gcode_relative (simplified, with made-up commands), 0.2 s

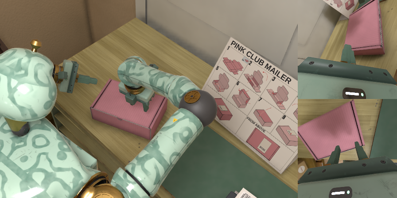R 462 10 143, 16 4 -99, 12 -99 -2, 46. L 452 219 136, 66 -62 -42, -63 -15 -76, 0. Base. Camera -123 -482 1118, 50 38 -78, 61 -79 0

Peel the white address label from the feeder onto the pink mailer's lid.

T1 G91 G1 X-1.7 Y-55.6 Z7.6 A-0.1 B5.2 C-11.4 S45.6
T2 G91 G1 X5.8 Y-2.6 Z1.9 A0.3 B14.9 C10.7 S0.1
